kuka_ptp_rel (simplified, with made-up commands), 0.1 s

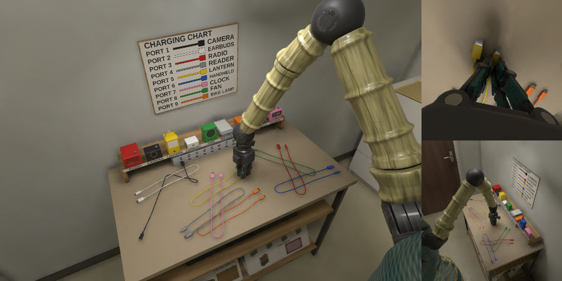R joints 153 27 -26 121 -27 -26 121, 518 -549 19, -3 -2 -100, -75 67 1, 11. Torso joints 478. Base. Camera 477 211 852, 18 -74 -64, -98 -19 -5

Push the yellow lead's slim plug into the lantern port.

PTP_REL {A1 1.27, A2 -0.25, A3 0.28, A4 -0.40, A5 0.04, A6 -1.71, A7 -1.30}
GRIP(0.0)
